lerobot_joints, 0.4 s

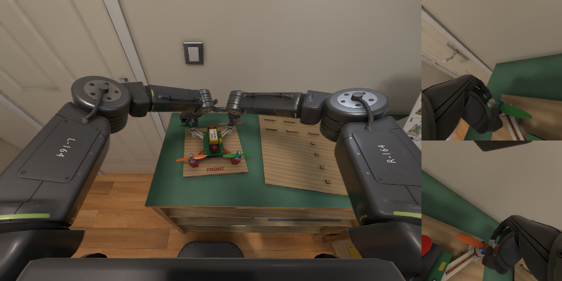R joints 93 22 -112 79 58 -61 84, 647 -98 92, 0 0 -100, 98 -22 0, 6, tips 14 26 90, 15 52 92, 6 36 57, -8 33 51, -18 33 46. L joints 97 8 -121 69 72 -79 117, 632 95 91, 0 0 -100, -63 -77 0, 12, tips 14 -22 91, 14 -57 91, 5 -36 62, -8 -34 56, -18 -33 50. Torso joints 758. Base. Head 0 50. Camera 133 1 564, 64 0 -77, 0 -100 0
{"right_j1.pos": 93.4, "right_j2.pos": 22.1, "right_j3.pos": -111.7, "right_j4.pos": 79.1, "right_j5.pos": 58.0, "right_j6.pos": -61.0, "right_j7.pos": 84.4, "right_grip.pos": 7, "right_thumb_x.pos": 14.2, "right_thumb_y.pos": 25.6, "right_thumb_z.pos": 90.0, "right_index_x.pos": 14.9, "right_index_y.pos": 52.0, "right_index_z.pos": 91.7, "right_middle_x.pos": 5.6, "right_middle_y.pos": 36.2, "right_middle_z.pos": 57.3, "right_ring_x.pos": -8.4, "right_ring_y.pos": 33.2, "right_ring_z.pos": 51.2, "right_little_x.pos": -18.1, "right_little_y.pos": 32.9, "right_little_z.pos": 46.0, "left_j1.pos": 97.1, "left_j2.pos": 8.2, "left_j3.pos": -120.8, "left_j4.pos": 68.5, "left_j5.pos": 72.4, "left_j6.pos": -79.1, "left_j7.pos": 116.5, "left_grip.pos": 15, "left_thumb_x.pos": 13.9, "left_thumb_y.pos": -21.8, "left_thumb_z.pos": 90.7, "left_index_x.pos": 14.4, "left_index_y.pos": -56.6, "left_index_z.pos": 91.4, "left_middle_x.pos": 5.3, "left_middle_y.pos": -36.0, "left_middle_z.pos": 62.3, "left_ring_x.pos": -8.2, "left_ring_y.pos": -34.1, "left_ring_z.pos": 55.6, "left_little_x.pos": -17.5, "left_little_y.pos": -33.3, "left_little_z.pos": 49.8, "t1.pos": 758.0, "forward.pos": 0.0, "left.pos": 0.0, "turn_left.pos": 0.0, "pan.pos": 0.1, "tilt.pos": 49.9}

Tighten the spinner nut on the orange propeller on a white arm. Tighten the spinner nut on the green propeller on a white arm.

{"right_j1.pos": 89.6, "right_j2.pos": 29.5, "right_j3.pos": -106.1, "right_j4.pos": 73.1, "right_j5.pos": 88.6, "right_j6.pos": -37.8, "right_j7.pos": 9.4, "right_grip.pos": 14, "right_thumb_x.pos": 14.2, "right_thumb_y.pos": 22.0, "right_thumb_z.pos": 90.0, "right_index_x.pos": 14.8, "right_index_y.pos": 55.6, "right_index_z.pos": 91.1, "right_middle_x.pos": 5.7, "right_middle_y.pos": 36.2, "right_middle_z.pos": 57.6, "right_ring_x.pos": -8.6, "right_ring_y.pos": 33.4, "right_ring_z.pos": 50.7, "right_little_x.pos": -17.8, "right_little_y.pos": 32.9, "right_little_z.pos": 46.2, "left_j1.pos": 97.1, "left_j2.pos": 8.3, "left_j3.pos": -120.7, "left_j4.pos": 68.5, "left_j5.pos": 72.4, "left_j6.pos": -79.1, "left_j7.pos": 116.5, "left_grip.pos": 15, "left_thumb_x.pos": 14.0, "left_thumb_y.pos": -21.8, "left_thumb_z.pos": 90.7, "left_index_x.pos": 14.4, "left_index_y.pos": -56.6, "left_index_z.pos": 91.3, "left_middle_x.pos": 5.3, "left_middle_y.pos": -36.1, "left_middle_z.pos": 62.4, "left_ring_x.pos": -8.3, "left_ring_y.pos": -34.1, "left_ring_z.pos": 55.5, "left_little_x.pos": -17.8, "left_little_y.pos": -33.3, "left_little_z.pos": 49.6, "t1.pos": 757.7, "forward.pos": 0.1, "left.pos": 0.1, "turn_left.pos": 0.0, "pan.pos": 0.1, "tilt.pos": 49.9}
